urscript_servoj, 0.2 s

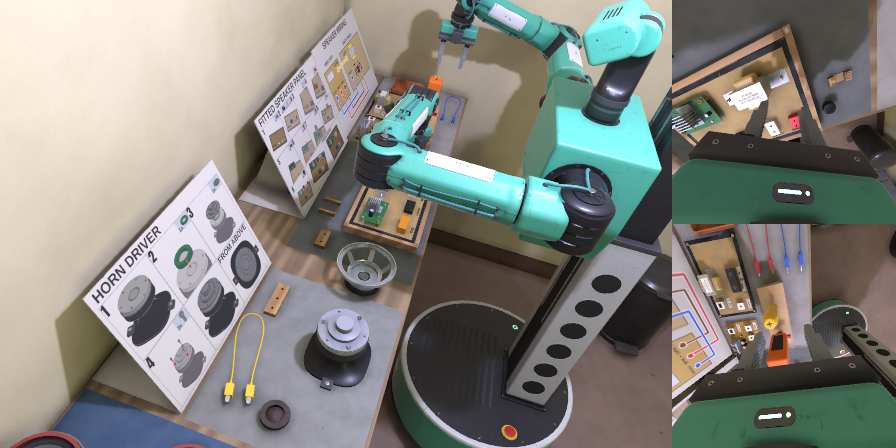R joints 122 92 -100 116 -81 110 -65, 403 -521 255, -1 0 -100, -100 -2 1, 58. L joints 89 -1 -95 97 88 -85 64, 443 -146 86, 1 0 -100, -56 -83 -1, 46. Torso joints 558. Base. Camera 371 1124 950, 14 -73 -67, -95 -29 12
servoj([2.1238, 1.6003, -1.7509, 2.0159, -1.4157, 1.9158, -1.1429]) # right
rq_move(121) # right
servoj([1.5519, -0.0140, -1.6595, 1.6960, 1.5275, -1.4864, 1.1208]) # left
rq_move(149) # left
set_torso([0.558])
set_base([0.000, 0.000, 0.0000])

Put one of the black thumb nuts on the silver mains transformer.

servoj([1.5403, -0.0845, -1.6610, 1.6759, 1.5187, -1.4856, 0.8056]) # left
